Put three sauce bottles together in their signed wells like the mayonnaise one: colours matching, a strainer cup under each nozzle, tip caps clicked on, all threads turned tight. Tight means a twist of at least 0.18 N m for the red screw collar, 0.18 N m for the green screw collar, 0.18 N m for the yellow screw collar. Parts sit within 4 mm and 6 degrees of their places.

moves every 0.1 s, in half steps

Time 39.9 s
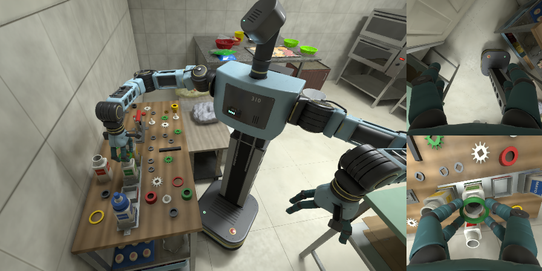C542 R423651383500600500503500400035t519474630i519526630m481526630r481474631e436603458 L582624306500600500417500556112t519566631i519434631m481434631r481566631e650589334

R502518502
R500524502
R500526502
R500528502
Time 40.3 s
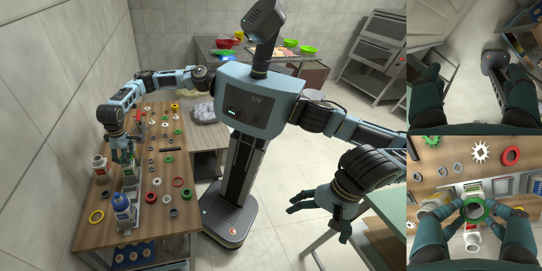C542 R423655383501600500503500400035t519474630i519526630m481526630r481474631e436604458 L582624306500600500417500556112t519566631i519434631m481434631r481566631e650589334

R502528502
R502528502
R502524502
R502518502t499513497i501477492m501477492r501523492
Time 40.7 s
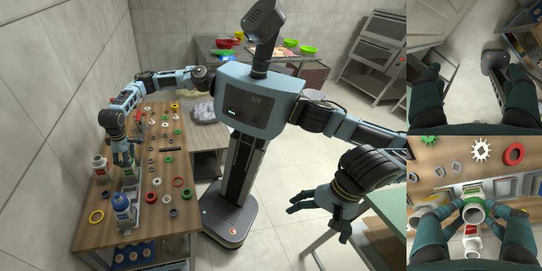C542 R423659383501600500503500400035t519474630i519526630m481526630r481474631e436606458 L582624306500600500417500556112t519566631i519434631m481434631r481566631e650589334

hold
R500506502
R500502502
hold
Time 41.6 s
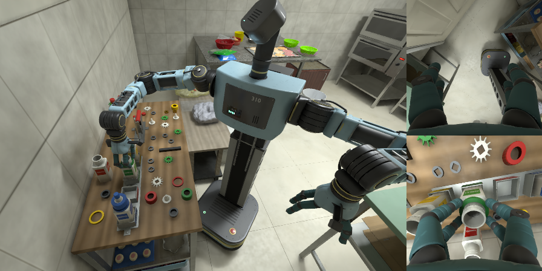C542 R423661383500600500503500400038t519472630i519527631m481528631r481472631e436606458 L582624306500600500417500556112t519566631i519434631m481434631r481566631e650589334

Rt499494500i500507500m500506500r500494500
R502498502t499493500i500508500m500507500r500494500
R500486502500502500500t500496500i500505500m500504500
R500468502500504502500r500498500
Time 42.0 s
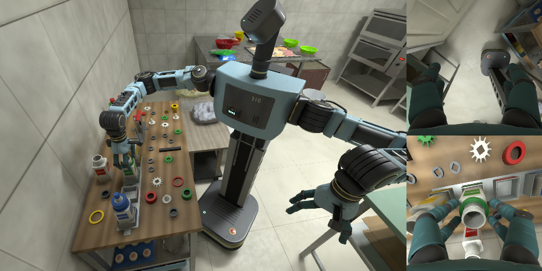C542 R423661383500600500502500400051t518466630i519533631m481533631r481467631e436606458 L582624306500600500417500556112t519566631i519434631m481434631r481566631e650589334

R502440500500508502500
R508416497500514500500t500500501e495476493
R517410491500518500500
R529418481500518500500
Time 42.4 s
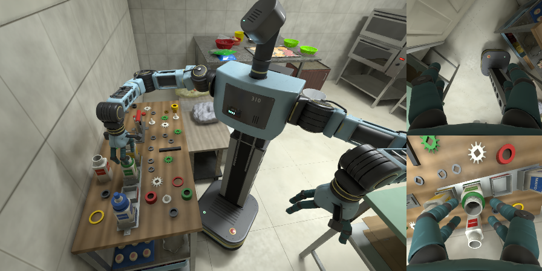C542 R423652382500600500497500400052t519466631i519534631m481534631r481466631e435603457 L582624306500600500417500556112t519566631i519434631m481434631r481566631e650588334

R545446467500518500500
R561476454500518500500
R579512441500520500500
R591540431500520500500
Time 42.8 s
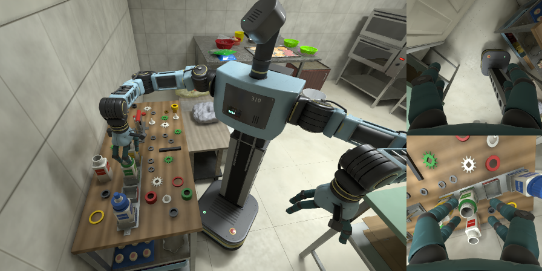C542 R432644375499600500485500401052t519466631i519534631m481534631r481466631e435603451 L582624306500600500417500556112t519566631i519434631m481434631r481566631e650588334

R600560423500518500500
R605568420500518498500
R607572420500518498500
R608574421498518498500
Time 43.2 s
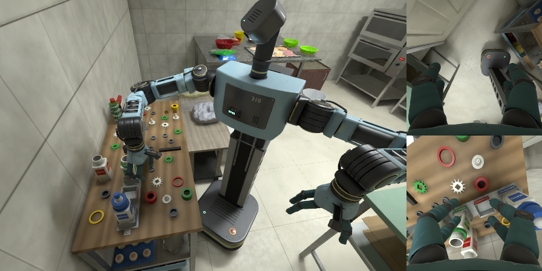C542 R448654362500600501475501403052t519466631i519534631m481534631r481466631e437610437 L582624306500600500417500556112t519566631i519434631m481434631r481566631e650588334

R606574422498518500500
R606574422498518500500
R602574423498520500500e551536409
R597572428498520500500
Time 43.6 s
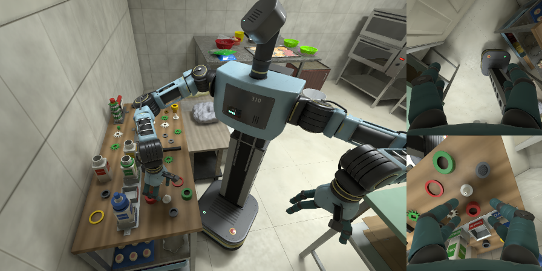C542 R465666349500600501465501406052t519466631i519534631m481534631r481466631e444618422 L582624306500600500417500556112t519566631i519434631m481434631r481566631e650588334

R581570441498518500500
R561564456498518498500
R538552473498516498500
R518538487498512500500
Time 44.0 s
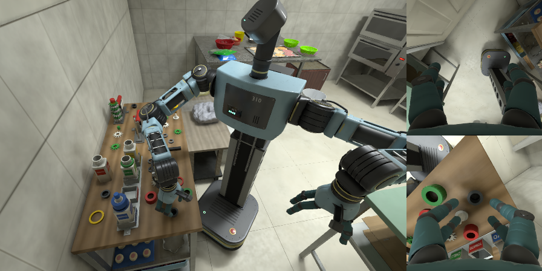C542 R475676341500600501457501410052t519466631i519534631m481534631r481466631e451622413 L582624306500600500417500556112t519566631i519434631m481434631r481566631e650588334

R506524497498508500500
hold
hold
hold
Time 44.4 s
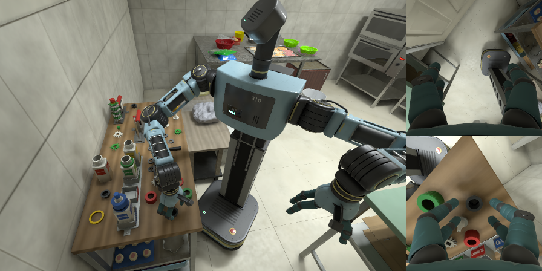C542 R477680340500600500452500412052t519466631i519534631m481534631r481466631e452623413 L582624306500600500417500556112t519566631i519434631m481434631r481566631e650588334

R500500502
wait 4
R497498505
hold
hold
hold
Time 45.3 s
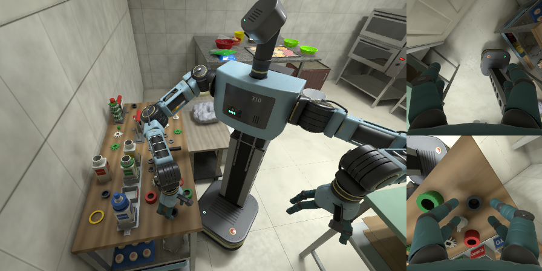C542 R477680340500600500452500412052t519466631i519534631m481534631r481466631e452623413 L582624306500600500417500556112t519566631i519434631m481434631r481566631e650588334

hold
R501508504t500511500i500489501m500490501r500511501
R499518504t500505499i500493500m500493500r500507500
R499530504t500504499i500496500m500497500r500503500
R499538504t500504500i500495500m500495500r500505500
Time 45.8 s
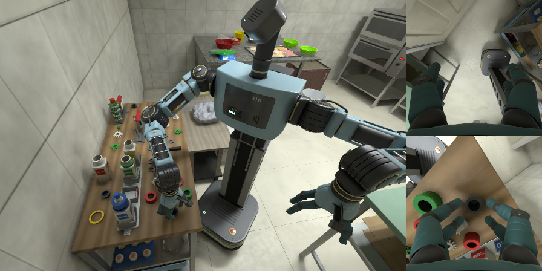C542 R476682340500600500452500412039t519472631i519528631m481528631r481472631e453624413 L582624306500600500417500556112t519566631i519434631m481434631r481566631e650588334

R501538504t500507499i500491498m500491498r500509498
R500532502t500504500i500496500m500496500r500504500
R498520502t500505499i500493499m500493499r500507499
R500512502t500499501i500501501m500501501r500499501
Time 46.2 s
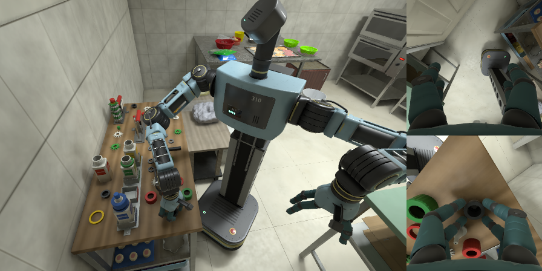C542 R476688340500600500452500412026t519478630i519521630m481521630r481479630e454626413 L582624306500600500417500556112t519566631i519434631m481434631r481566631e650588334

Ri500502501
hold
hold
Rm500501500r500499500
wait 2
Rt500511500i500489500m500489500r500510500
R498498502500502500500t500504499i500494499m500495499r500505499
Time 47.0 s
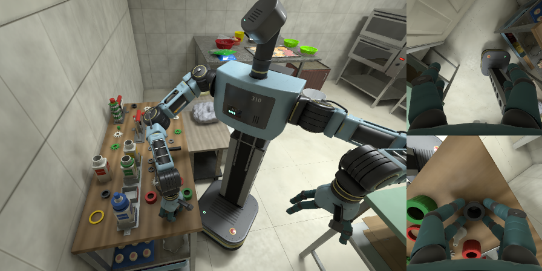C542 R477688340500600500452500412028t519478632i519522631m481522631r481478631e454627413 L582624306500600500417500556112t519566631i519434631m481434631r481566631e650588334

Rt500504500i500496500m500496500r500504500
Rt500502499i500498499m500498499r500501499
Rt500506498i500493498m500493498r500507498
R501496504t500509497i500488496m500488496r500512496
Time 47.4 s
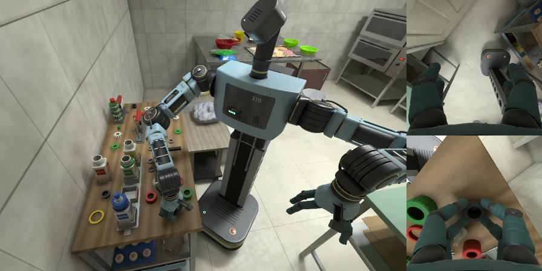C542 R476688340500600500452500412019t519483631i519518631m481518631r481482631e454627413 L582624306500600500417500556112t519566631i519434631m481434631r481566631e650588334

R499486504t500509497i500486495m500486495r500513495
R497470505500498500500r500511496
R490442510
R479416518m500489496
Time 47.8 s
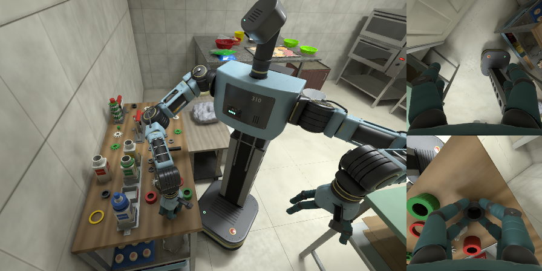C542 R476684340500600500452500412015t519485630i519516630m481516630r481484630e453625414 L582624306500600500417500556112t519566631i519434631m481434631r481566631e650588334

R459396534
R444390549e449454544
R428394562
R415402570
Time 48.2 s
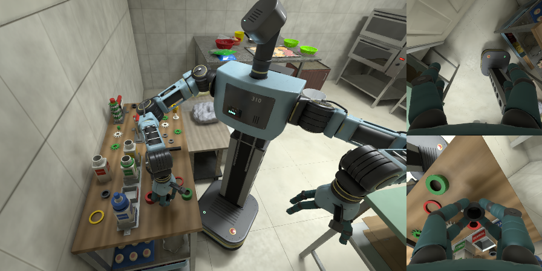C542 R469668346500600499452499412015t519485630i519516630m481516630r481484630e446619420 L582624306500600500417500556112t519566631i519434631m481434631r481566631e650588334

R406414576
R399426581
R394438586
R390446589
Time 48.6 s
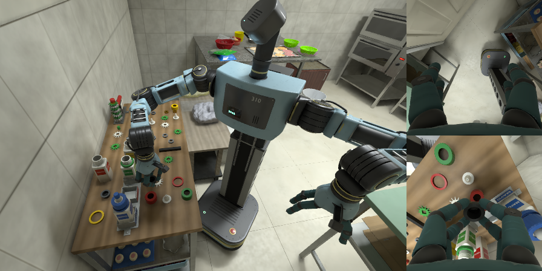C542 R455656357500600499452499412015t519485630i519516630m481516630r481484630e439613433 L582624306500600500417500556112t519566631i519434631m481434631r481566631e650589334

R389454591
R389458591
R394462588
R401468581
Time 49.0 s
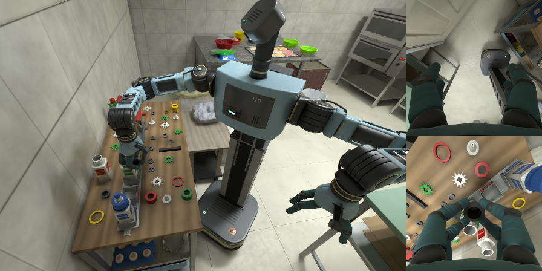C542 R436648373500600500452500412015t519485630i519516630m481516630r481484630e436607448 L582624306500600500417500556112t519566631i519434631m481434631r481566631e650589334

R417482568
R435496555
R458508536
R478514522
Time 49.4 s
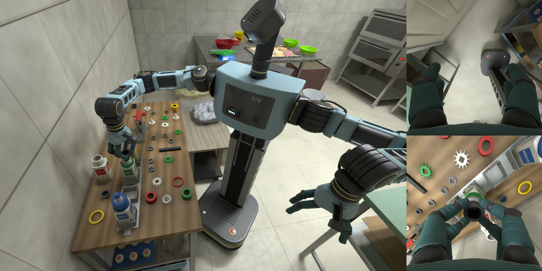C542 R424647382500600500453500412015t519485630i519516630m481516630r481484630e436604457 L582624306500600500417500556112t519566631i519434631m481434631r481566631e650589334

R490514512
hold
R500504502
hold
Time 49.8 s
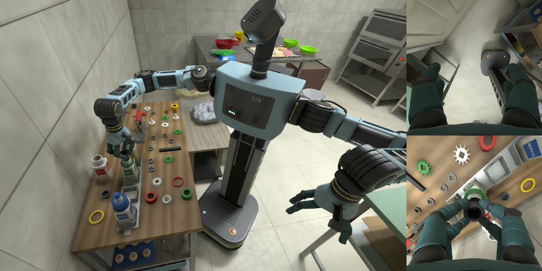C542 R422649383500600500452500412015t519485630i519516630m481516630r481484630e436604458 L582624306500600500417500556112t519566631i519434631m481434631r481566631e650589334

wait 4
R504500501
Re500496500
hold
hold
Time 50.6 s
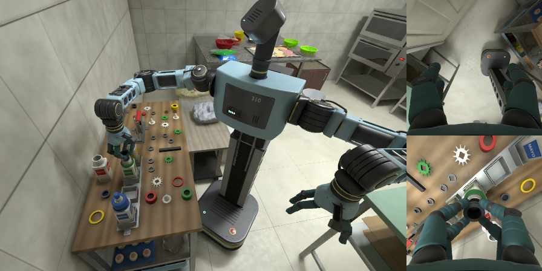C542 R423649383500600500452500412014t519485630i519516630m481516630r481484630e436604458 L582624306500600500417500556112t519566631i519434631m481434631r481566631e650588334

R500498502
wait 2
R500500500
R500500498498500500500t499507498i501488496m501489496r501510497
R500504498i501488496m501489496r501510497
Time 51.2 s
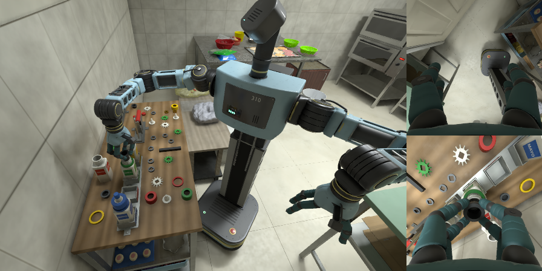C542 R423649383500600500452500412014t519485630i519515630m481515630r481484630e436603458 L582624306500600500417500556112t519566631i519434631m481434631r481566631e650588334

R500508500i501488496m501489496r501510497
R500516502i501489496m501489496r501511497
R502522502i501489496m501489496r501511496
R502526502i501489496m501489496r501511496
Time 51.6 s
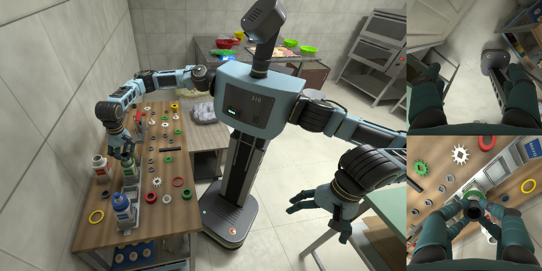C542 R423652382500600500452500412014t519485630i519515631m481515630r481484631e436604458 L582624306500600500417500556112t519566631i519434631m481434631r481566631e650588334

R502526502i501489496m501489496r501511496
R500522502i501489496m501489496r501511496
R500516502i502489496m501489496r502511496
R500510502i502489496m502489496r502511496
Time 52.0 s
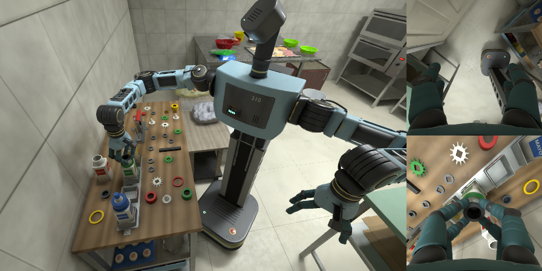C542 R422655382500600500452500412014t519485630i519515631m481515630r481484631e436605458 L582624306500600500417500556112t519566631i519434631m481434631r481566631e650588334

Ri502489496m502489496r502511496
Ri502489495m502489496r502511496
Ri502489495m502489496r502511496
Ri502489495m502489496r502511496
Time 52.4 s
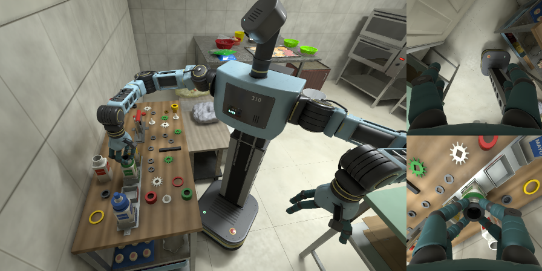C542 R422655382500600500452499412014t519485630i519515630m481515630r481484631e436605458 L582624306500600500417500556112t519566631i519434631m481434631r481566631e650588334

Ri502489496m502489496r502511496
Ri502489496m502489496r502511496
Ri502489496m502489496r502511496
Rt499503499i501494498m501495498r501506498
R502502502500502498500t500499500i500499500m500499500r500500499
Rt500498500i500502500m500502500r500498500
Rt500496500i500504500m500504500r500496500
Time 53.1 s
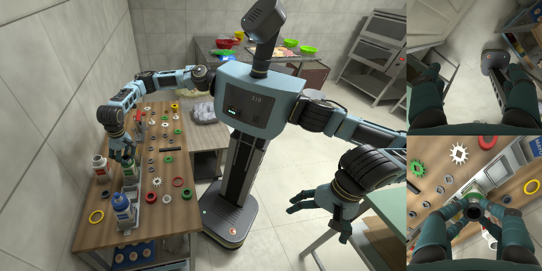C542 R423655382500600500452500412017t519483631i519516631m481516630r481483630e436605458 L582624306500600500417500556112t519566631i519434631m481434631r481566631e650588334

Rt500490500i500511500m500511500r500490500
Rt499488500i500512500m500512500r500489500
Rt499491500i500509500
Rt499497500i500503500m500504500r500497500
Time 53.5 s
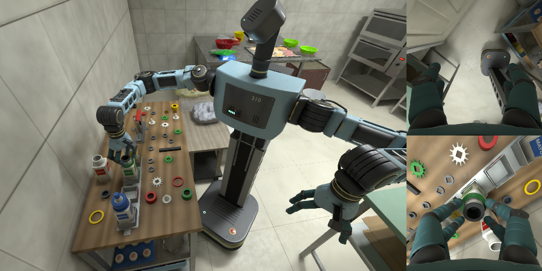C542 R423656382501600500452500412036t519473631i519526631m481526630r481474631e436605458 L582624306500600500417500556112t519566631i519434631m481434631r481566631e650588334

R500492502
R500482502500498502500
R494462503
R486440503
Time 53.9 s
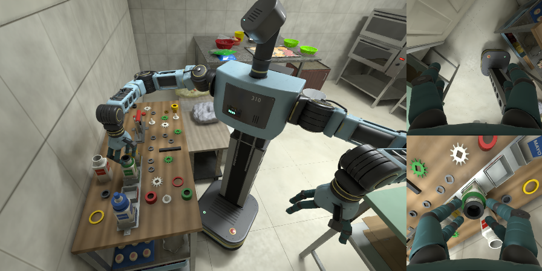C542 R422653383500600500452500412039t518472631i519527631m481528630r481472631e436605458 L582624306500600500417500556112t519566631i519434631m481434631r481566631e650588334

R470426503
R450426503
R431444502
R417470503
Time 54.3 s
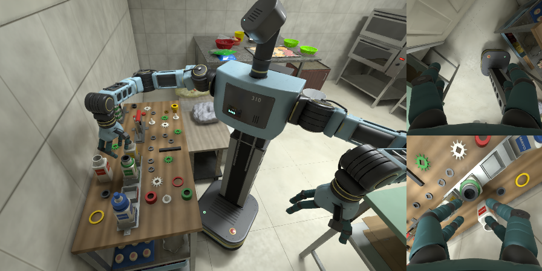C542 R417644383500600500452500412039t518472631i519527631m481528630r481472631e435602455 L582624306500600500417500556112t519566631i519434631m481434631r481566631e650588334

R407500503
R401526504
R407542505
R420546506
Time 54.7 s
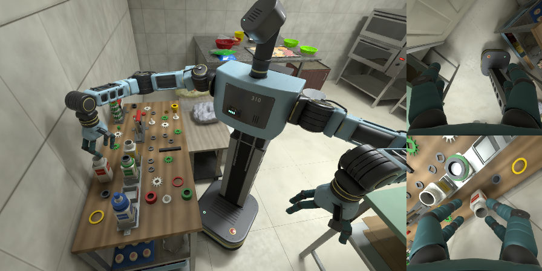C542 R400644383501600500452500412039t518472631i519527631m481528630r481472631e435603450 L582624306500600500417500556112t519566631i519434631m481434631r481566631e650588334

R440542505
R460532503
R476520502
hold
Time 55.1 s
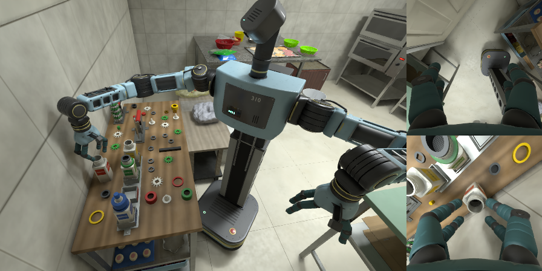C542 R392650383501600500452500412039t518472631i519527631m481528630r481472631e435604446 L582624306500600500417500556112t519566631i519434631m481434631r481566631e650588334

R496504501
hold
hold
hold
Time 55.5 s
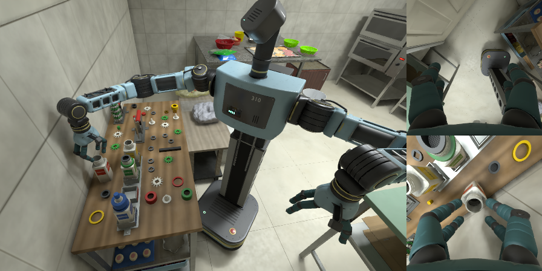C542 R391651383500600500452500412039t518472631i519527631m481528630r481472631e435604446 L582624306500600500417500556112t519566631i519434631m481434631r481566631e650588334

R502508502t500504500i500497500m500496500r500504500
R502518502
R502532502t500501500i500500501m500499500r500501500
R502542502t500504499i500493499m500494499r500506499e500506500
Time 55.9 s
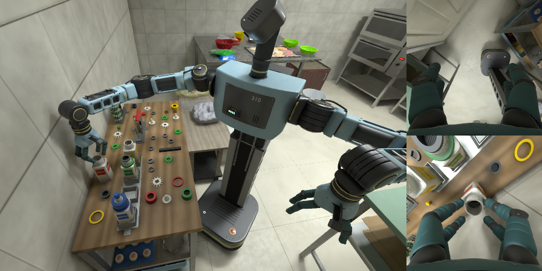C542 R392654383500600500452500412034t518475631i519526631m481525630r481475631e435605446 L582624306500600500417500556112t519566631i519434631m481434631r481566631e650588334

R503542504t500501500i500499500m500499500r500501500
R501534504t500505499i500491498m500492499r500508498
Rt500499501i500500501m500501501r500499501
R502510502i500502501
